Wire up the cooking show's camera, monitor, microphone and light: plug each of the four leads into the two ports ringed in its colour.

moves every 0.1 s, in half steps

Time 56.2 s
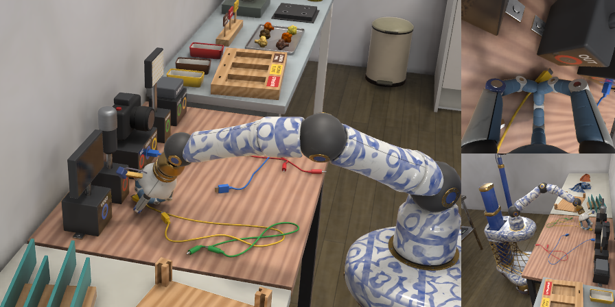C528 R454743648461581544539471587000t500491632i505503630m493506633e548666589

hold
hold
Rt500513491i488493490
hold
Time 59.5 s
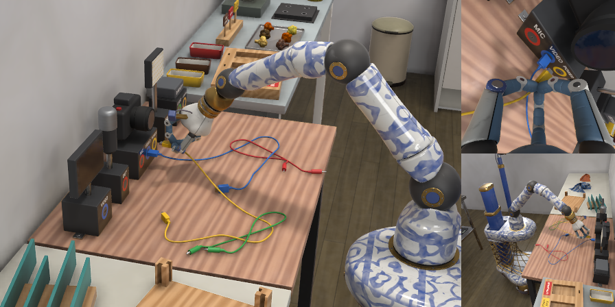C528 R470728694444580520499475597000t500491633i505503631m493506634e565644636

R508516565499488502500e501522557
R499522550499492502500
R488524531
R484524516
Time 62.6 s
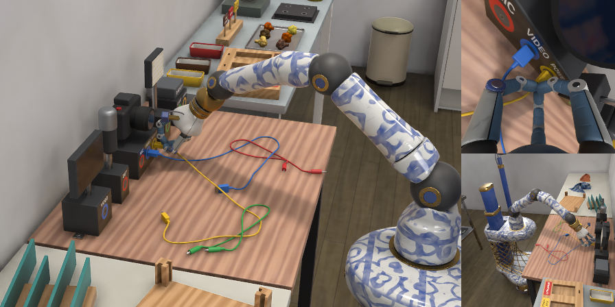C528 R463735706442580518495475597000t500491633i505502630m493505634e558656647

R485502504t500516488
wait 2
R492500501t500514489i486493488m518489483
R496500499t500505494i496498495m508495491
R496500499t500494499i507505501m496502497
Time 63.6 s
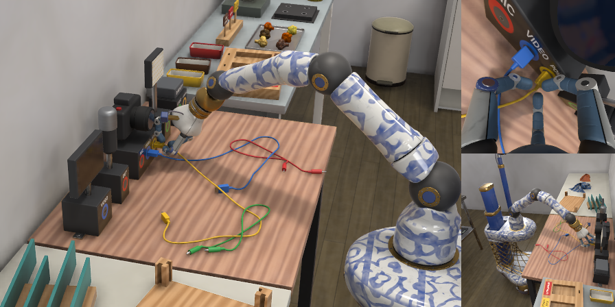C528 R463735705442579518495475597020t500481633i514508631m484509632e559655647

R506496499t500500499i505503502m500501500
R508488496t500501500i504502502
R512478496
R519466494i500499500
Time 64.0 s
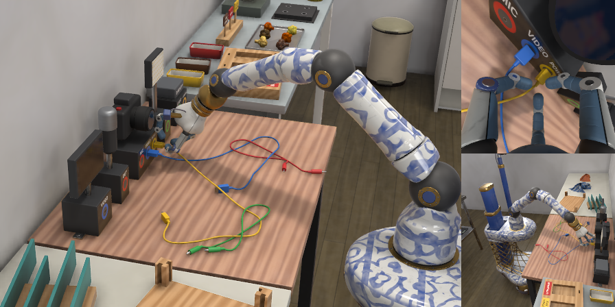C528 R464732705442579518495474597024t500481633i518511633m483510632e561653646

R525464493i498499499
R516474494
hold
Ri499499500
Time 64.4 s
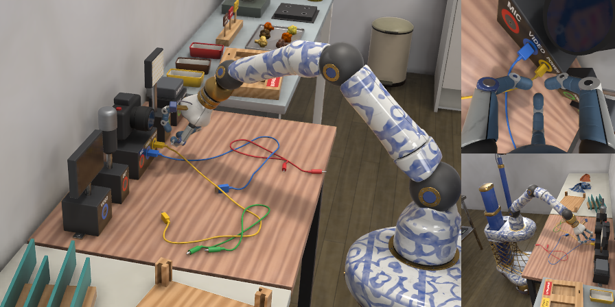C528 R468727704442579518495475597023t500481633i517510633m484510632e564649644

hold
R506496499
R529486486500498497500
R556476469501496496500
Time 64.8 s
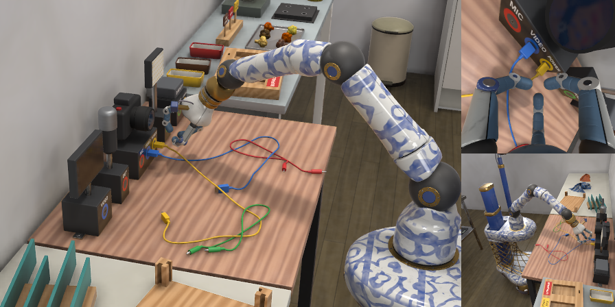C528 R470726703442580518495475597022t500481633i516509633m484510632e566647643

R576480451500492493500
R583492438500490490500
R582502433499488487500
R582508428500488486500
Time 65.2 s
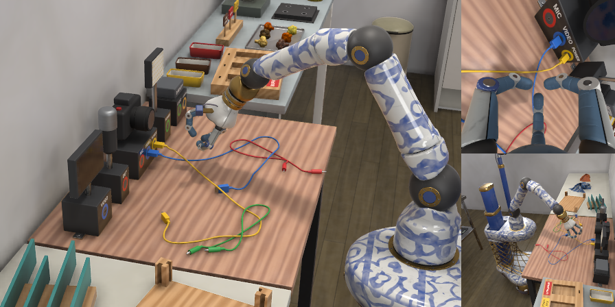C528 R487724690446583514486474596022t500481633i516509633m484510632e578635636

R582510428500488486500
R581510430499488487500
R576514434499490487500
R567520440500492490500
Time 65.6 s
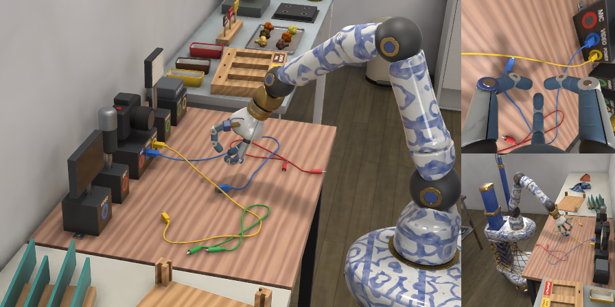C528 R504726675452587511477475594022t500481633i516509633m484510632e591628628

R549528454
R534532470498498496500
R516522487
hold
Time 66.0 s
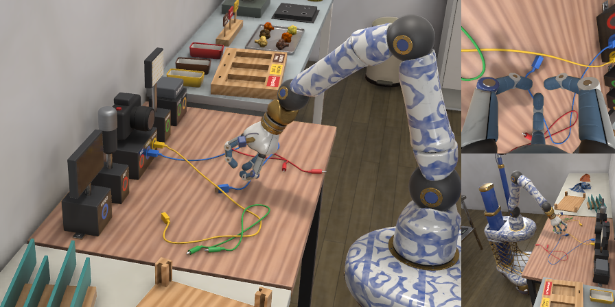C528 R512731668454588510474476594022t500481633i516509633m484510632e595626626

hold
hold
hold
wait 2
R490518503
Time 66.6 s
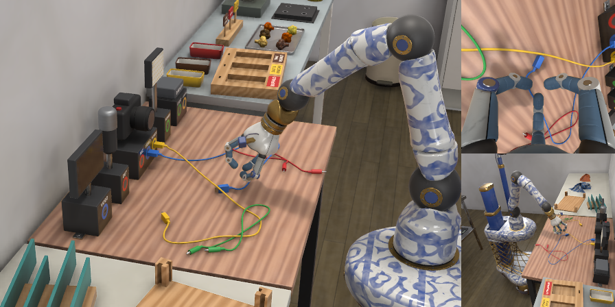C528 R512732668454588509474476594022t500481633i516509633m484510632e595626626

R480536503500498500500
R479540502
R483532500
R487526498
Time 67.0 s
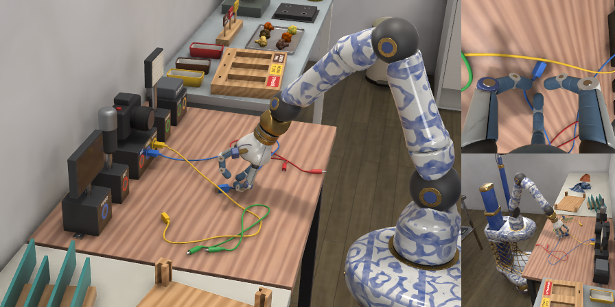C528 R508740669454588509473477593022t500481633i516509633m484510632e588629630

R490522498
R492518497
R492514497500498500500
R496504492500488500500
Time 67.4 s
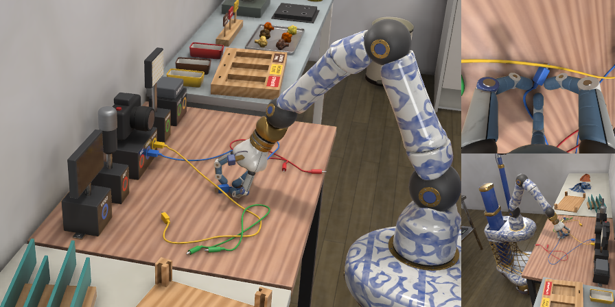C528 R506744668454589508471477593022t500481633i516509633m484510632e585631632

R501494488500476500500
R504492488500470500500
R502496487500466500500
R501502488500466500500
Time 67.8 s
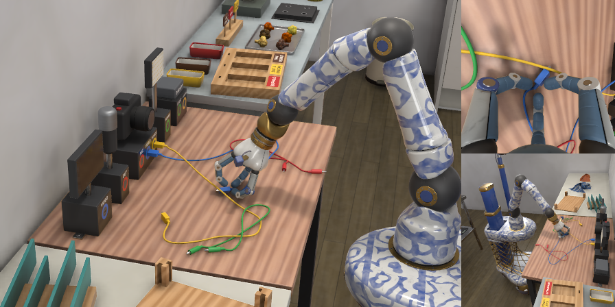C528 R506743665454589498451476584022t500481633i516509633m484510632e587631635

R501504491500470500500
R502506494500474500500
R501508496500476500500
R501508496497476500500
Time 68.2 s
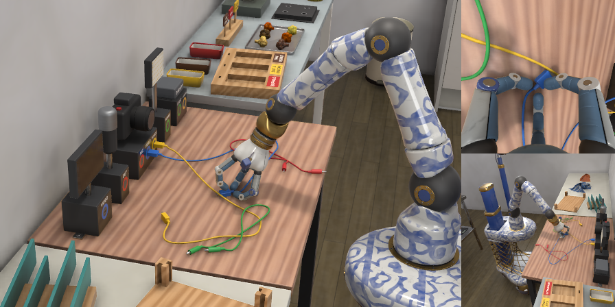C528 R506744663455588489436476573022t500482632i516509633m484510632e586632639

R500506497500478500500
R500506497500486500500t500499501m500499500
Rt500498501
R500506500m499499501
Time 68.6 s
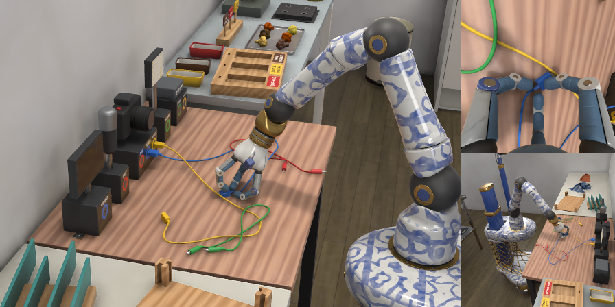C528 R506744662456588485430476567021t500482632i516509632m484510632e586633641

hold
Ri501500500
R500504497499500504500t500497502
R498502496497500508500
R498500496496500509500
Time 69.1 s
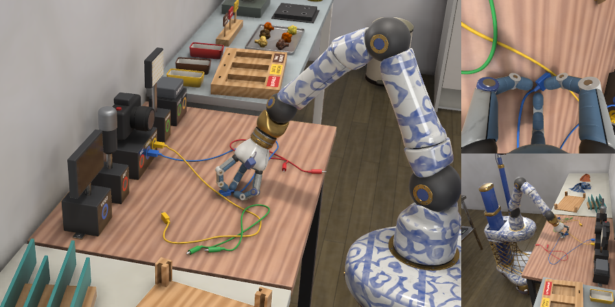C528 R506744662453587483430475567022t500481632i517509632m484509632e587633642

R496498495496500509500t500497502
Rt500497502m499500501
hold
Ri499500500
